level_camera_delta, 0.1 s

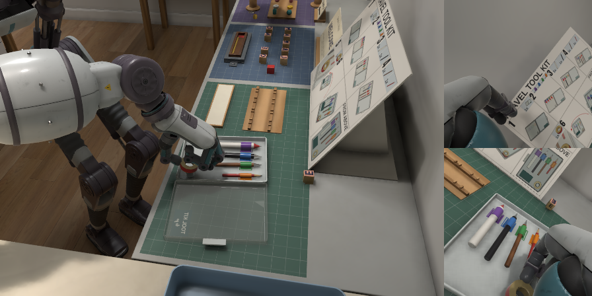R -92 615 633, -18 98 2, 98 18 -8, 19, tips 24 30 133, 25 85 135, 9 55 81. L 215 275 1074, 0 100 0, -78 0 62, 119, tips 21 14 152, 30 -130 154, 6 -130 154. Camera 643, -2 66 75, 100 3 0

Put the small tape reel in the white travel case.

R500506500500500500496t500502499i501496499m500500500 L500500500
